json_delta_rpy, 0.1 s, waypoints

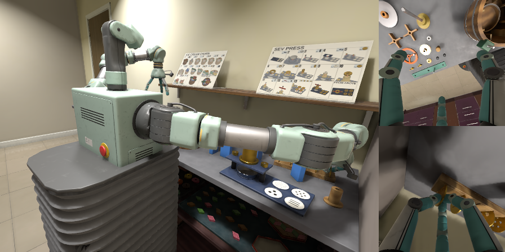R 591 -647 854, 60 2 -80, -2 100 1, 0, tips 0 -9 147, 6 4 146, -6 5 146. L 502 307 1095, 0 0 -100, 0 -100 0, 142, tips 0 82 147, 71 -41 147, -71 -41 147. Base. Camera -304 -548 1213, 77 57 -28, 60 -80 4

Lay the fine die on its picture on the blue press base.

{"right": {"position": {"x": -9.6, "y": 5.2, "z": 51.4}, "rotation": {"roll": 0.1, "pitch": 0.0, "yaw": 0.0}, "thumb": {"thumb_x": 0.0, "thumb_y": 14.5, "thumb_z": -7.8}, "index": {"index_x": -13.0, "index_y": -11.0, "index_z": -10.0}, "middle": {"middle_x": 12.0, "middle_y": -11.0, "middle_z": -10.0}}, "left": {"position": {"x": 0.1, "y": 0.6, "z": -0.3}, "rotation": {"roll": -0.1, "pitch": 0.0, "yaw": 0.0}}, "base": {"forward": 0.1, "left": -0.5, "turn_left": 0.0}}
